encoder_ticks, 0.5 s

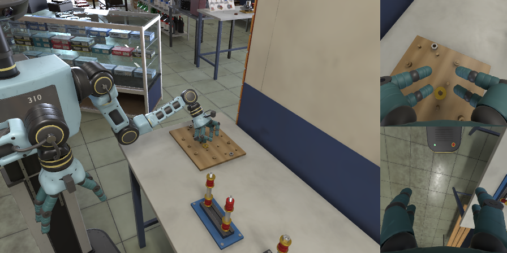R joints 100 20 -83 99 101 -99 -9, 411 -8 292, 0 0 -100, 0 100 0, 112, tips 19 -66 131, 19 66 131, -19 66 131, -19 -66 131. L joints -5 14 79 99 43 -92 32, 253 642 68, 61 12 -78, 19 -98 0, 35, tips 19 25 110, 19 -26 110, -19 -26 110, -19 25 110. Torso joints 787. Base. Camera 883 -94 802, -60 57 -57, 67 74 3
3181,2270,1103,3171,3193,927,1941,112,19,-66,131,19,66,131,-19,66,131,-19,-66,131,1990,2203,2952,3176,2535,998,2411,35,19,25,110,19,-26,110,-19,-26,110,-19,25,110,787,0,0,2048

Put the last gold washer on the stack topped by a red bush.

3181,2269,1102,3171,3193,927,1940,112,19,-66,131,19,66,131,-19,66,131,-19,-66,131,1974,2192,2979,3147,2553,1017,2371,35,19,26,110,19,-26,110,-19,-26,110,-19,25,109,787,0,0,2048
